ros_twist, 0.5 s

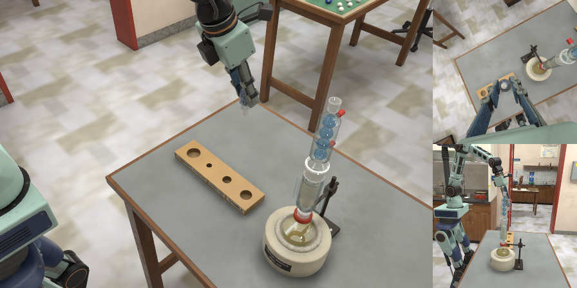R 518 -232 368, 35 -9 -93, -24 -97 0, 28. Camera 27 -644 837, 50 51 -70, 72 -70 0

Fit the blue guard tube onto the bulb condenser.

twist: {linear: {x: -0.013, y: -0.142, z: 0.183}, angular: {x: -0.01, y: -0.01, z: -0.25}}
gripper: {position: 0.020}
